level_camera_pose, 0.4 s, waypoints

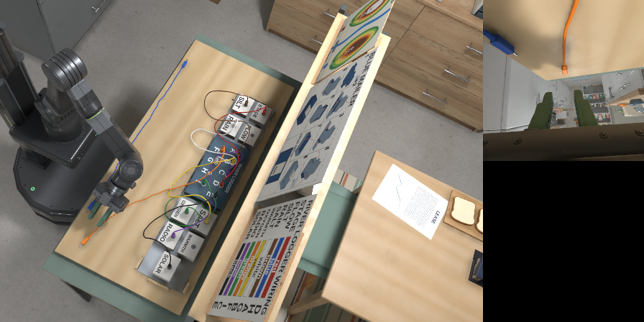R -246 1575 453, -49 58 -65, 80 1 -60, 30. Base. Camera 1667, 14 90 40, 99 -16 0
R438894363451558435580501440030 B500500500

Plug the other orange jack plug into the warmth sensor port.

R437896362451558435580500440030
